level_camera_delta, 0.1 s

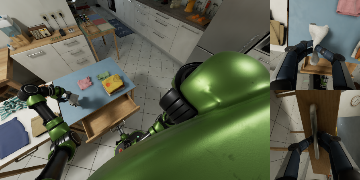R -152 883 151, -57 14 81, -8 -99 11, 0, tips 0 -2 143, 12 1 145, -12 1 145. L -533 640 321, -7 99 13, 74 -3 67, 0, tips 0 8 142, 12 -9 145, -12 -10 145. Base. Camera 1620, 0 85 53, 100 0 0

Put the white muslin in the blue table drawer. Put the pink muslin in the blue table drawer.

R506499491500500500500t500520488i500485492m500485492 L500500500500500500501t500494498i500504498m500506498 B500500500
